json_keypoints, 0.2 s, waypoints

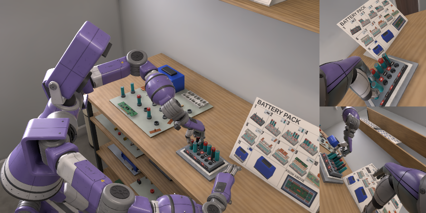R 657 -246 151, 56 48 -68, 21 71 68, 96, tips 15 -12 123, 21 106 124, 4 106 125, -13 107 122. L 583 67 88, -1 0 -100, -99 -14 1, 13, tips 15 -26 124, 16 -64 125, 7 -44 66, -10 -41 58. Base. Camera 367 -1087 1105, 4 82 -57, 100 -8 -3
{"right": {"points": [589.4, -303.7, 232.1, 644.4, -287.0, 111.8, 668.8, -205.2, 190.3], "thumb": [15.0, -12.1, 123.1], "index": [21.1, 105.7, 124.2], "middle": [4.0, 106.4, 125.3], "ring": [-12.5, 106.8, 121.6]}, "left": {"points": [583.4, 68.0, 207.8, 566.2, 65.1, 87.9, 599.1, 69.8, 87.7], "thumb": [14.9, -25.7, 124.1], "index": [15.7, -63.6, 125.4], "middle": [6.9, -44.3, 65.9], "ring": [-9.9, -41.3, 58.4]}, "base": [0.0, 0.0, 0.000]}

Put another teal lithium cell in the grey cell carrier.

{"right": {"points": [589.4, -303.6, 232.2, 644.5, -286.9, 112.0, 668.9, -205.1, 190.4], "thumb": [14.9, -12.0, 123.1], "index": [21.1, 105.6, 124.3], "middle": [3.9, 106.3, 125.3], "ring": [-12.6, 106.7, 121.6]}, "left": {"points": [580.8, 72.6, 227.1, 562.7, 69.6, 107.2, 597.4, 74.5, 106.9], "thumb": [15.0, -25.4, 124.2], "index": [14.7, -67.6, 125.2], "middle": [6.0, -43.3, 71.1], "ring": [-9.9, -40.3, 64.1]}, "base": [0.0, 0.1, 0.000]}
